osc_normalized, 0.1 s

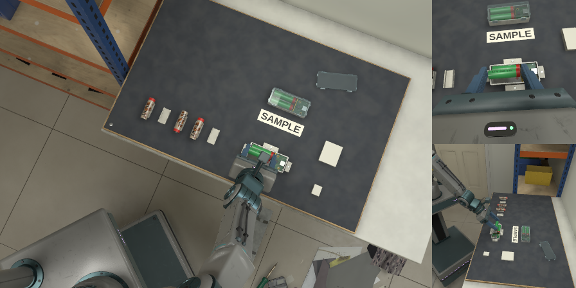R 601 154 66, 52 43 -73, 64 -77 0, 64. Camera 397 20 1347, 9 16 -98, 89 -46 0

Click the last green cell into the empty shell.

[-0.009, -0.016, -0.016, -0.003, -0.006, 0.000, 0.04]
